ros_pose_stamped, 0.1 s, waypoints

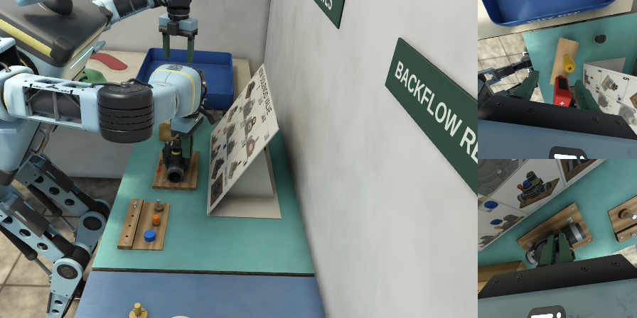R 459 -72 86, 0 0 -100, -28 -96 0, 8. L 389 234 250, 0 0 -100, 95 -32 0, 69. Base. Camera 580 -1047 703, 2 84 -54, 100 3 8
right_pose: {position: {x: 0.4595, y: -0.0716, z: 0.0857}, orientation: {x: -0.990, y: 0.141, z: 0.000, w: 0.001}}
right_gripper: {position: 0.0082}
left_pose: {position: {x: 0.3890, y: 0.2339, z: 0.2495}, orientation: {x: -0.811, y: -0.585, z: 0.001, w: 0.001}}
left_gripper: {position: 0.0695}
base: {forward: 0.0000, left: 0.0000, turn_left: 0.000}

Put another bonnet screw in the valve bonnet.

right_pose: {position: {x: 0.4594, y: -0.0717, z: 0.0857}, orientation: {x: -0.990, y: 0.138, z: -0.001, w: 0.001}}
right_gripper: {position: 0.0153}
left_pose: {position: {x: 0.3890, y: 0.2337, z: 0.2493}, orientation: {x: -0.812, y: -0.583, z: 0.000, w: 0.004}}
left_gripper: {position: 0.0691}
base: {forward: -0.0001, left: -0.0001, turn_left: 0.000}
